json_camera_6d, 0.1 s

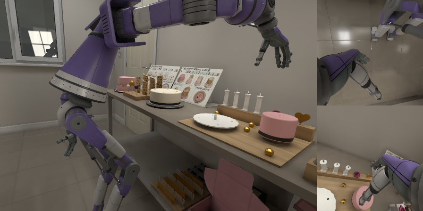R 451 -169 692, -6 97 24, 97 0 25, 96, tips 15 -12 123, 21 106 124, 4 106 125, -13 107 122. L -591 268 1058, -28 58 -76, -21 -81 -54, 96, tips 15 12 123, 21 -106 124, 4 -106 125, -13 -107 122. Base. Camera 1079, 6 -97 -24
{"right": {"position": [0.451, -0.169, 0.692], "rotation": [-0.238, -0.244, 0.940, 0.969, 0.002, 0.245], "gripper": 0.096, "thumb": [0.015, -0.012, 0.123], "index": [0.021, 0.106, 0.124], "middle": [0.004, 0.106, 0.125], "ring": [-0.013, 0.107, 0.122]}, "left": {"position": [-0.591, 0.268, 1.058], "rotation": [0.936, -0.006, -0.353, -0.210, -0.812, -0.544], "gripper": 0.096, "thumb": [0.015, 0.012, 0.123], "index": [0.021, -0.106, 0.124], "middle": [0.004, -0.106, 0.125], "ring": [-0.013, -0.107, 0.122]}, "base": [0.000, 0.000, 0.000]}

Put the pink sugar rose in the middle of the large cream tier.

{"right": {"position": [0.449, -0.170, 0.690], "rotation": [-0.237, -0.245, 0.940, 0.970, -0.001, 0.244], "gripper": 0.096, "thumb": [0.015, -0.012, 0.123], "index": [0.021, 0.106, 0.124], "middle": [0.004, 0.106, 0.125], "ring": [-0.013, 0.107, 0.122]}, "left": {"position": [-0.593, 0.269, 1.057], "rotation": [0.935, -0.008, -0.354, -0.214, -0.810, -0.546], "gripper": 0.096, "thumb": [0.015, 0.012, 0.123], "index": [0.021, -0.106, 0.124], "middle": [0.004, -0.106, 0.125], "ring": [-0.013, -0.107, 0.122]}, "base": [0.032, 0.009, 0.036]}
